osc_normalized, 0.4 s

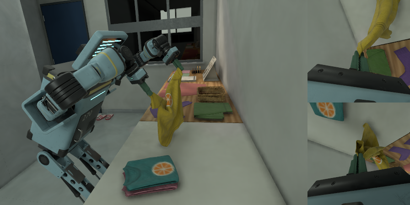R 501 -109 314, 47 20 -86, -67 72 -20, 3. L 628 192 374, 60 -23 -76, -56 56 -61, 4. Base. Camera 724 -956 556, -22 92 -31, 97 21 -7

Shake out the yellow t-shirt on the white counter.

[0.097, -0.168, 0.285, -0.032, -0.164, 0.211, 0.95, -0.086, 0.023, 0.193, -0.212, -0.008, 0.152, 0.98, 0.000, 0.000, 0.000]
